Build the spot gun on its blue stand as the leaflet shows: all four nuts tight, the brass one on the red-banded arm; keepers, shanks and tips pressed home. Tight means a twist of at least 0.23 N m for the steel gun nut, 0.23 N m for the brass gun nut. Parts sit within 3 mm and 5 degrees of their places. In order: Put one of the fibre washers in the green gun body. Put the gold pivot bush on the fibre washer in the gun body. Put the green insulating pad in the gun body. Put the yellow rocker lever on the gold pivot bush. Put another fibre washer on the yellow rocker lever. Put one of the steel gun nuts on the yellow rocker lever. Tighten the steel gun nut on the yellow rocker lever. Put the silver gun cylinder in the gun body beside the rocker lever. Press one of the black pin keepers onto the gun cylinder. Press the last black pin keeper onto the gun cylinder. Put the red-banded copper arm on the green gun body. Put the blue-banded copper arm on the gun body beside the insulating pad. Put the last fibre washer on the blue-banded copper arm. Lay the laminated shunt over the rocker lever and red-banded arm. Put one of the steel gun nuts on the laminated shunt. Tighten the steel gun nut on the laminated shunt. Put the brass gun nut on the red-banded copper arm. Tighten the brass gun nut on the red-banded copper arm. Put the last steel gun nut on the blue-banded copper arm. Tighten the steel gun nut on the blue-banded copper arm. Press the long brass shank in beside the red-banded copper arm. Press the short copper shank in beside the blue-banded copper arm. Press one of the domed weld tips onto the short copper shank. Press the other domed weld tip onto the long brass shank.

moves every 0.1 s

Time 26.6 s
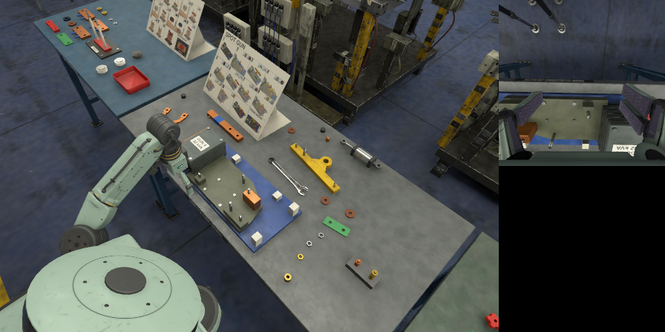C552 R440720404500600500433500574120e390700341

hold
R500498500
R500492500e500491500
R500483500e500483500
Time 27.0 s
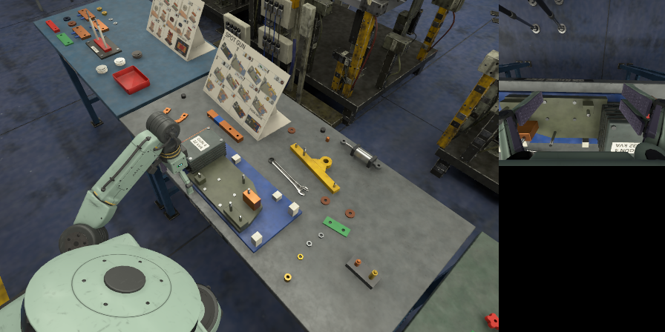C552 R440717405500600500433500574120e390699341

R500476500e500478500
R500475500e501477501
R500475500e501476500
R500477500e501478500
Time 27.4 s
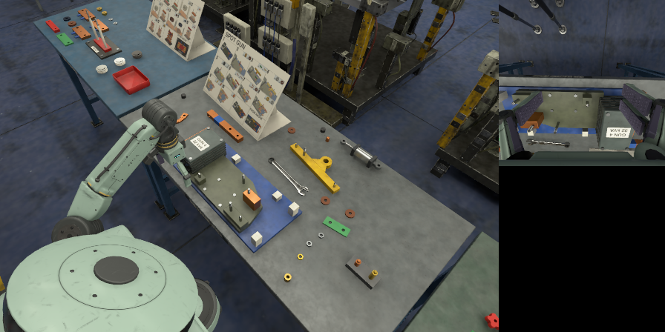C552 R440706404500600500433500574120e390689342

R500481500e500481500
R500482500e500481500
R500481500e500481500
R500484500e499483500
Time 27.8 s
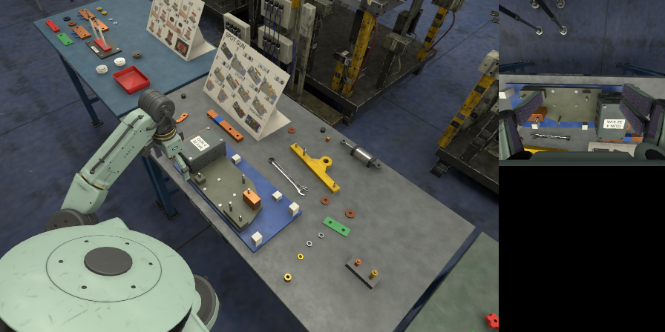C552 R440698404500600500433500574120e391680342

R500492500e498489499
hold
hold
hold
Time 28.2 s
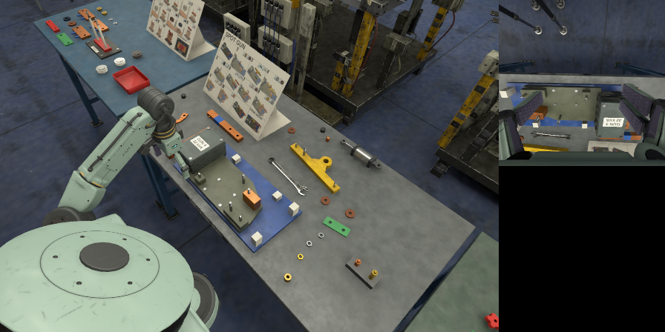C552 R440697404500600500433500574120e390678341

hold
hold
B500500505
B500500517
B500500531
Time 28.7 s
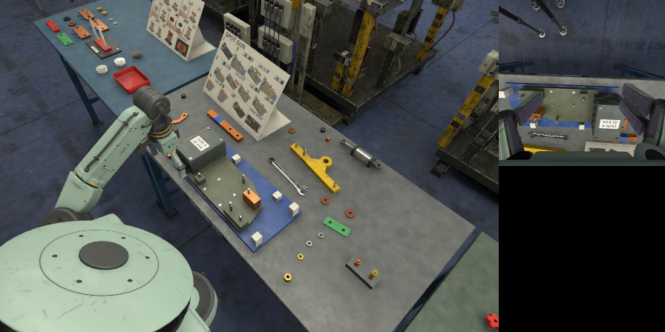C552 R435697405500600500430500572120e388678341

B500500543
B500500553
B500500563
B500500569
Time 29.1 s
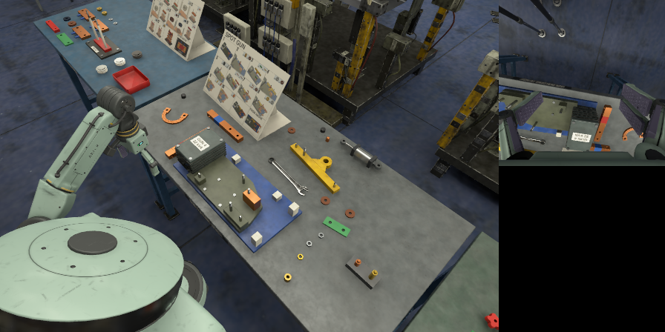C552 R415697405500600500421500561120e377678335

B500500571
B500500572
B500500570
B500500562
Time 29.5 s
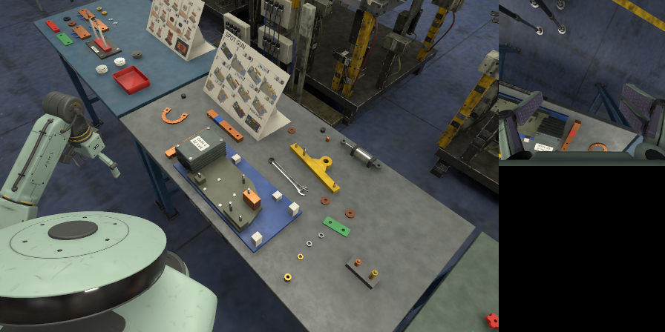C552 R381697400500600500409500541120e362678323

B500500554
B500500544
B500500532
B500500520
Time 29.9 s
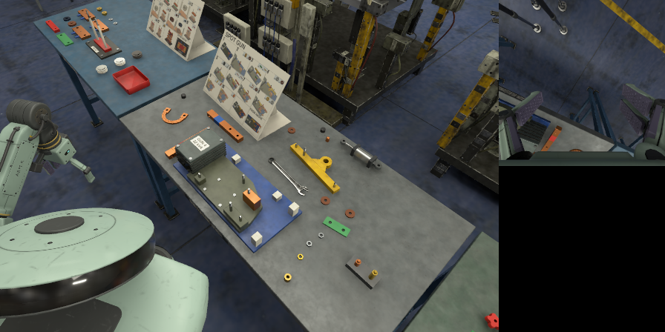C552 R365697394500600500405500530120e354678314

hold
hold
hold
hold
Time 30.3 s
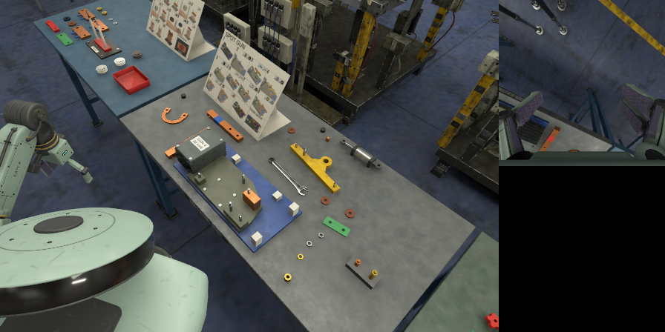C552 R364697393500600500404500529120e354678314

hold
R510493502e505488500
R522487504e506485506
R537488506500499500500e504491514
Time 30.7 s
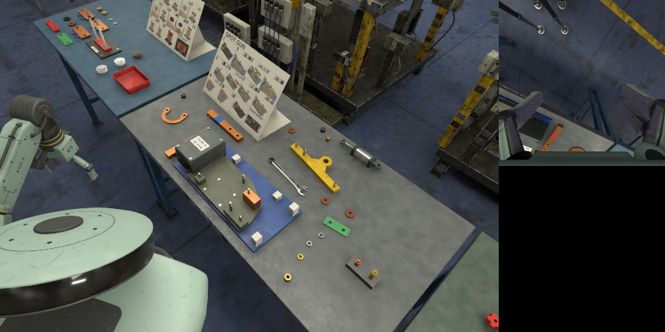C552 R368694394500600500404500529120e355674315

R549493508e502497522
R557496510500499500500e503496527
R560498510500499500500e505495532
R560499510500498499500e506497535
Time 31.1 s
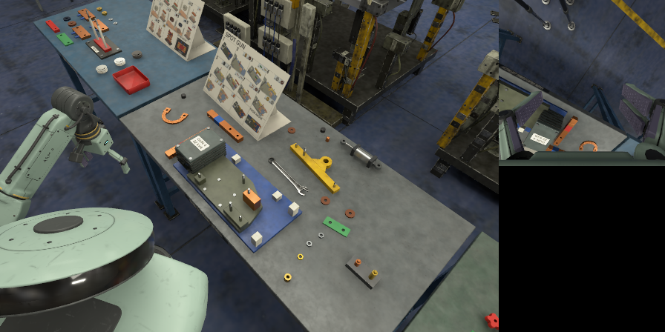C552 R391692398499600500404499527120e356672326

R559500510e508499539
R561500510500499499500e511500545
R560500510e515502549
R560500510500499499500e519498547
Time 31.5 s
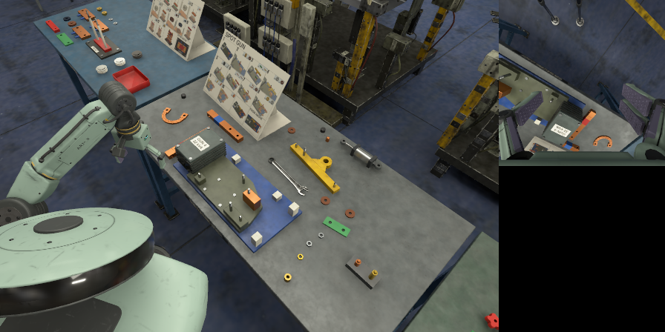C552 R420692403499600500403499525120e361671344

R559500510500498499500e524494544
R560500510e528490541
R559501510500499499500e531489537
R561502509500499499500e535490537
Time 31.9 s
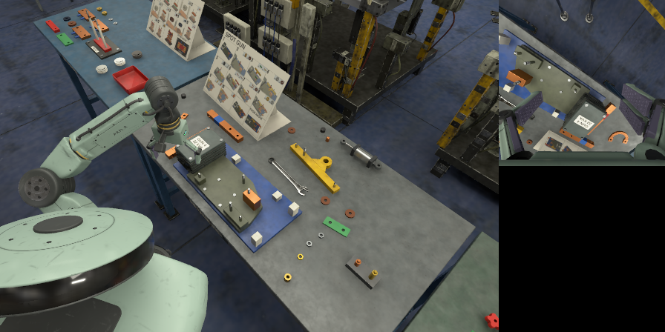C552 R446692407499600500403499523120e374667363

R559503507500498499500
R560505506
R560507504501499499500e540496532
R559509502501499499500e542502533
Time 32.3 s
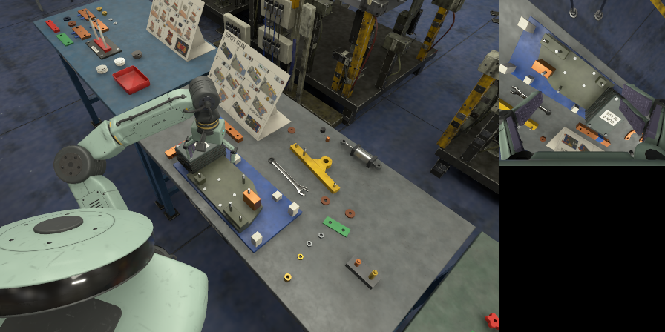C552 R469694409499600499402500521120e391663377

R559511500501499499500
R558513498501498499500e545508529
R559515496e548511528
R559518495500499499500e548507521
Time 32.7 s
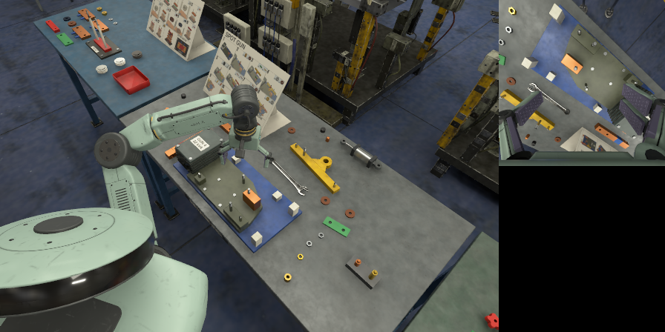C552 R495700409499600500402500518120e411666390

R557519493500499499500e547503515
R557519492501499499500e549507514
R557519492501498499500e552517515
R558520492
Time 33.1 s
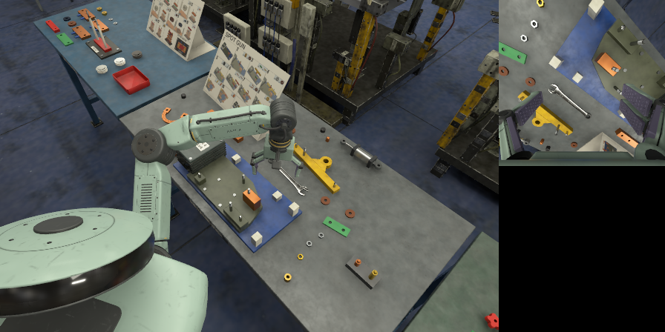C552 R523709405499600500401499516120e433669396

R558520492500499499500
R556519493500499499500
R556520493501498499500e552507495
R557520493e552508491
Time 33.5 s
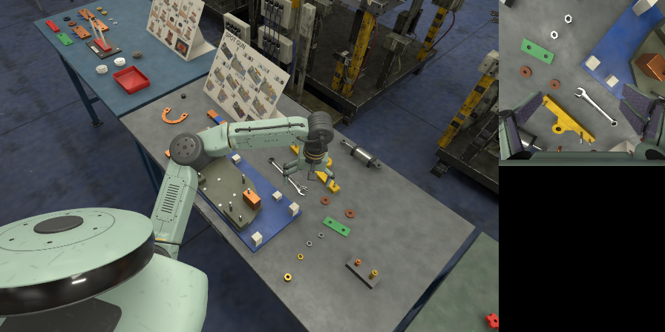C552 R548717401499600500401499514120e457674397

R556519492501499499500e552511488
R555520493500499499500e552514485
R554521494501499499500e552515481
R547520494501499499500e545515480
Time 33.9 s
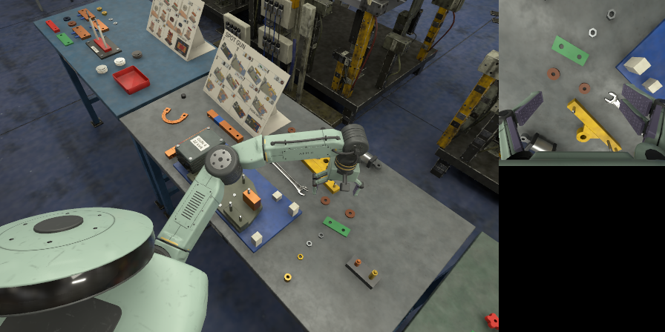C552 R571725397499600499401499512120e480680390

R540519495501499499500e539512479
R529517498e527511484
R518515500
R509510501
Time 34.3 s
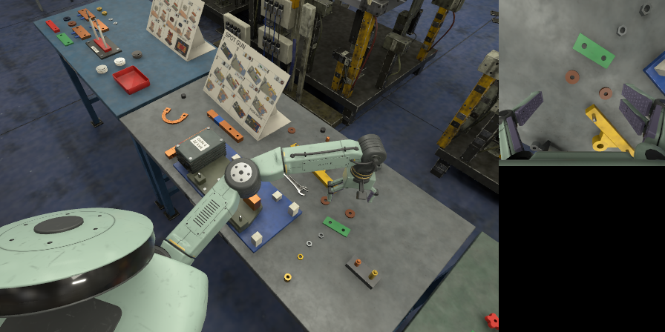C552 R582732396499600500401499512120e494685382

hold
hold
hold
hold
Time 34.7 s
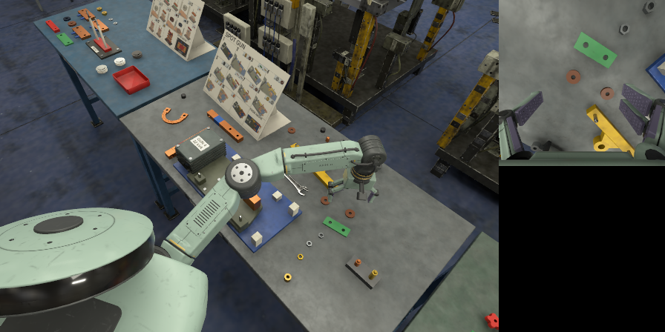C552 R582732396500600500401500512120e494685382

R504511498500499500460
R507522496500499500460
R509527495500500500460
R508523496500500500460
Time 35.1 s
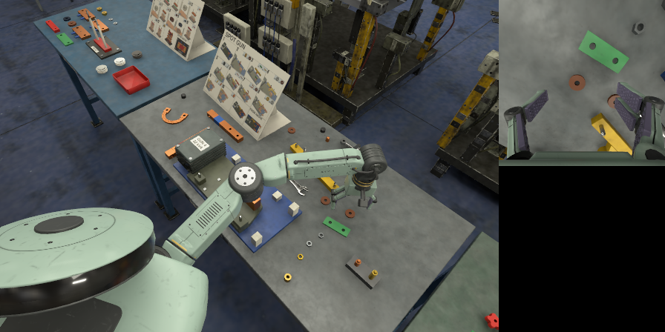C552 R585741394500600500401500511104e496689382

R506518496500500499460
R505514497500500499460
R502507499500500500460
R501502499500500500467
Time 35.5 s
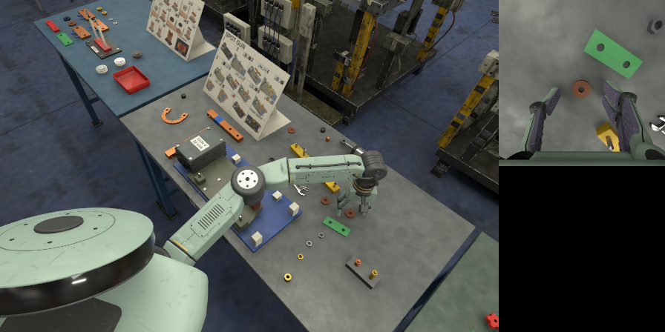C552 R587746394500600500401500511068e498693382

hold
hold
hold
hold
R500502500
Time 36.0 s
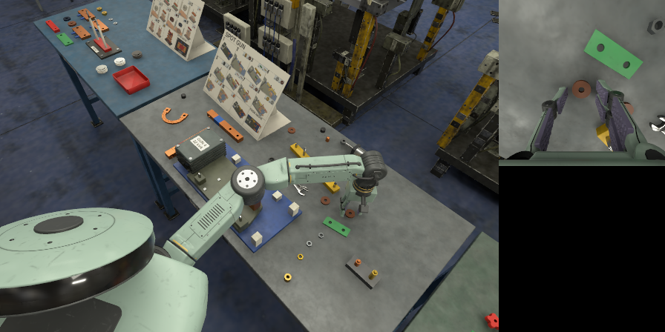C552 R587746393500600500401500511048e497693382

R500504500
R500504500
R500503500
R500502500
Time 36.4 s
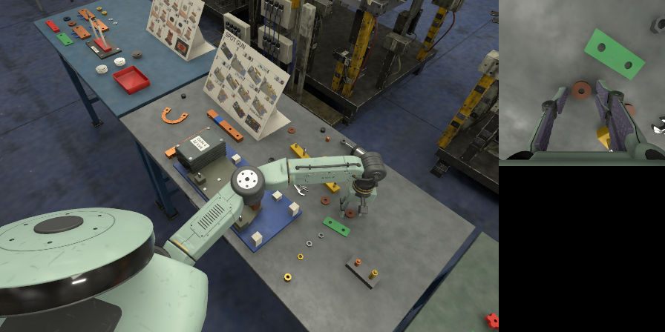C552 R587747393500600500401500511048e497693382

R500502500
R500502500
R500502500
R500502500
hold
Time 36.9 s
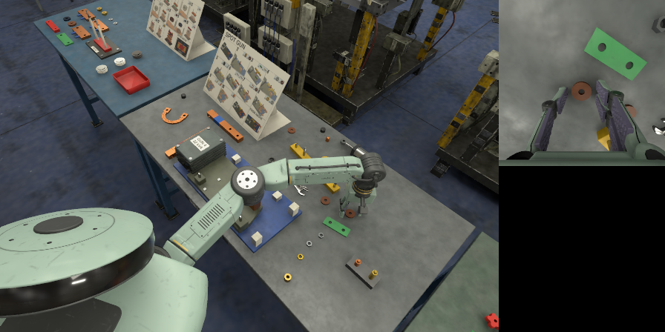C552 R587748393500600500401500511048e497694382

R500500500
hold
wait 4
R500500500500500500473
hold
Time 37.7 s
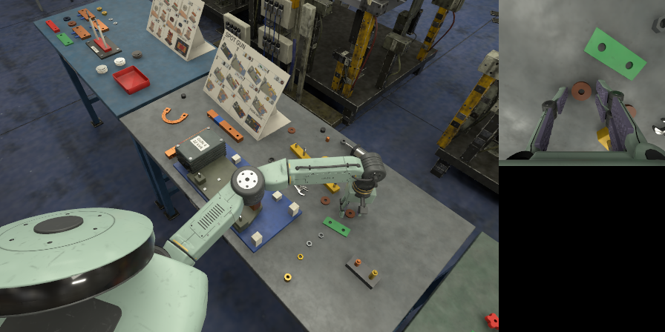C552 R587748393500600500401500511046e497694382

hold
hold
hold
hold
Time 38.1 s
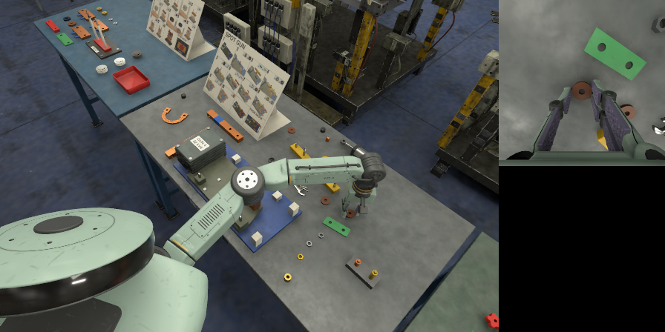C552 R587748394500600500401500511033e497694382

hold
hold
hold
R495495501
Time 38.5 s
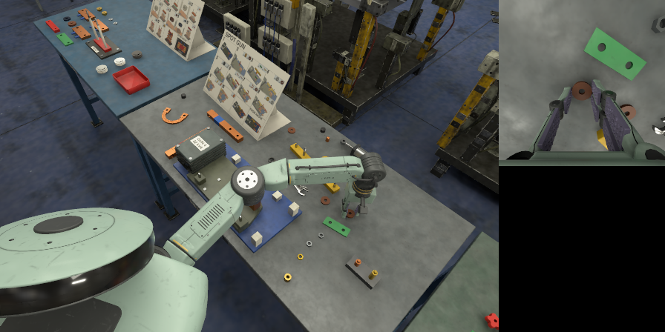C552 R587748393500600500401500511032e497694382

R487486503500499500500
R474480508500497500500
R461480512499496501500
R453483514499495501500e454485525
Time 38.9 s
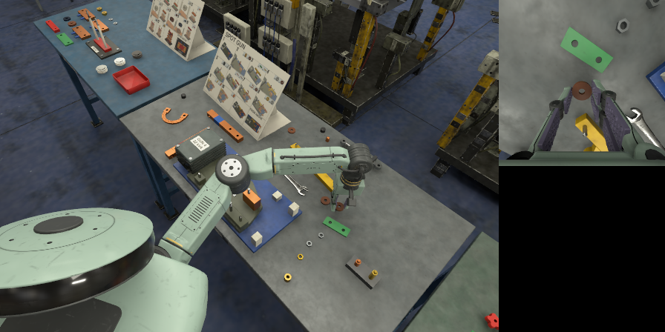C552 R577741396500600500400500507032e487690389

R449485515499494501500e449484523
R447485515499494501500
R445485516499494501500
R445486516499494501500e448490513
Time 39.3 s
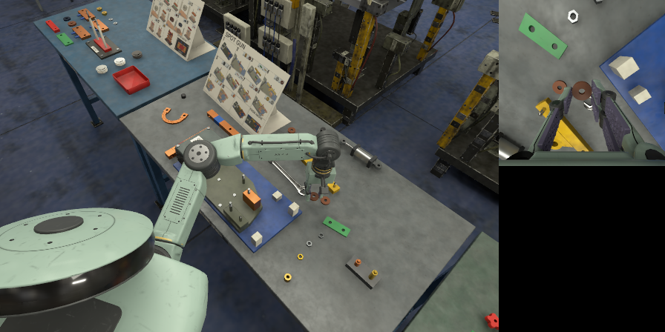C552 R551734403501600500400501497032e464684398

R446486515499494501500e448489509
R446486515500494501500e449491506
R445486516500494501500e449491502
R447487516499495501500e451494499
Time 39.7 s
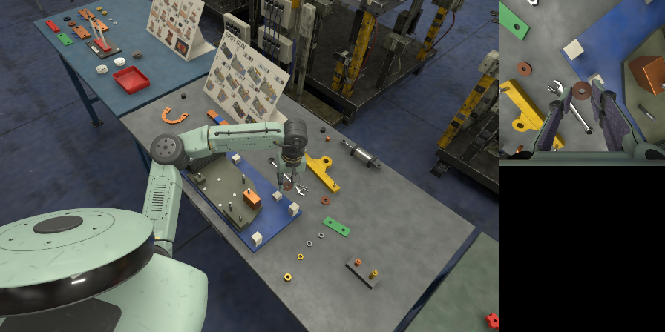C552 R531729409501600501401501490032e441680401

R446486516499494501500e450494496
R447487515499494501500e453495494
R448488515499495501500e456497492
R453490514499495501500e460498491
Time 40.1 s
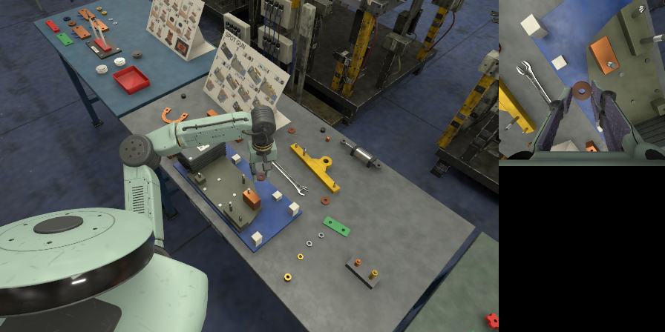C552 R505722416500600500402500481032e420678399

R458492513500495501500e466500491
R468498509e474501492
R478504507500498500500
R488504504
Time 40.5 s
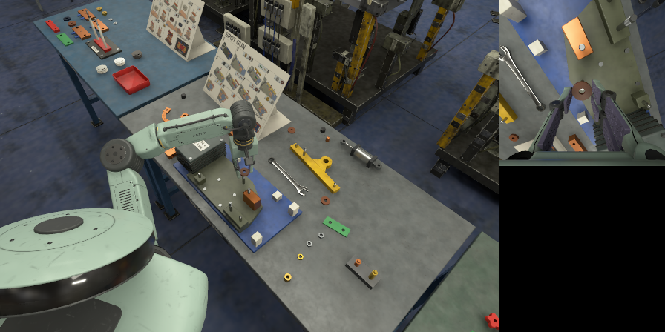C552 R493722420500600500403500476032e408679395

hold
hold
hold
R500502501
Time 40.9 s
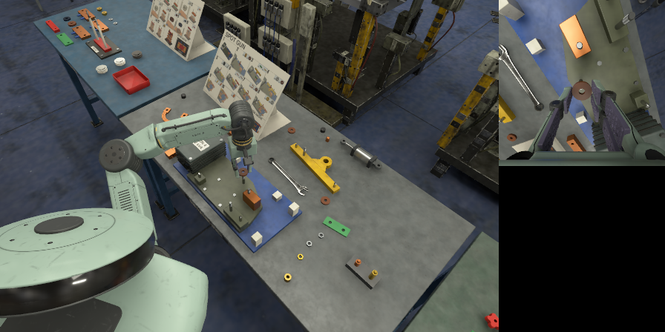C552 R492722420500600500403500476032e407679395

R500504501
R500506501
R500506502
R500505502
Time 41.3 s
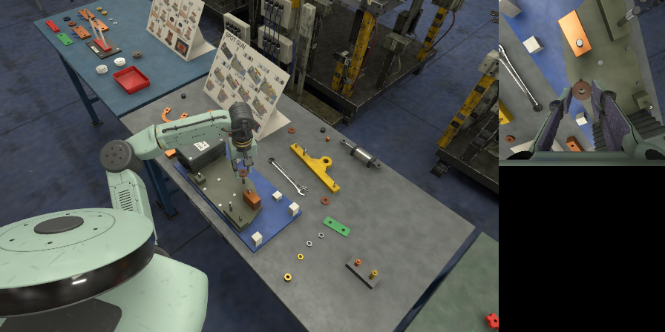C552 R492724420500600500403500476032e407680395

R500505502
R500506502
R500506502
R501505501
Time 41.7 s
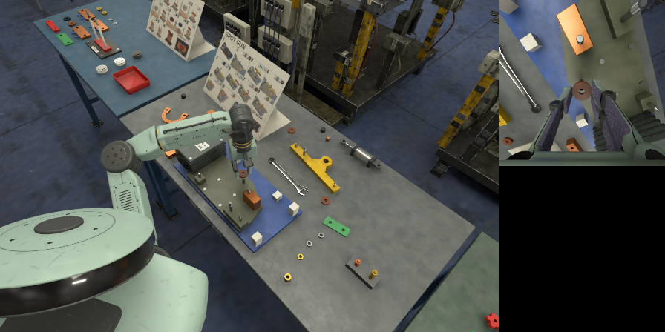C552 R492727421500600500403500476032e407682396

R501505501
R500505500
R499506500
R500506500
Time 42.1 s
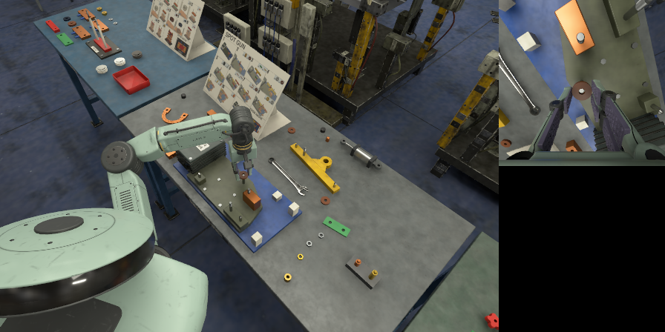C552 R493729421500600500403500476032e407683396

R500506500500500501500
R500506500
R500506500
R500506500
